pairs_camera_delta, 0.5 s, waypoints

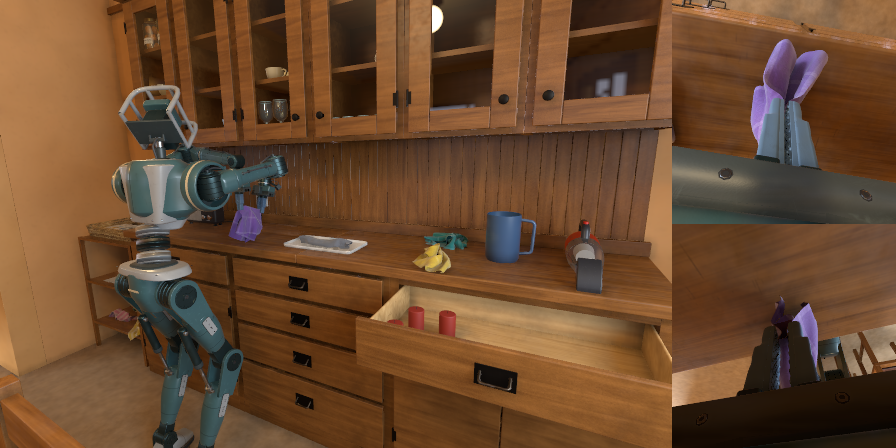R -369 -66 1791, -13 99 -4, 84 9 -53, 10. L -439 -76 1680, 4 98 20, -83 -8 55, 2. Base. Camera 599, -3 -98 -20

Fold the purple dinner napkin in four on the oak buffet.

R: position x=-17 y=-3 z=-4 rotation rx=-6.2 ry=-0.6 rz=+4.2 grip=-8 | L: position x=-15 y=-19 z=-3 rotation rx=+0.0 ry=+0.0 rz=+0.2 grip=-2 | base forward=+0 left=+0 turn_left=+0.0
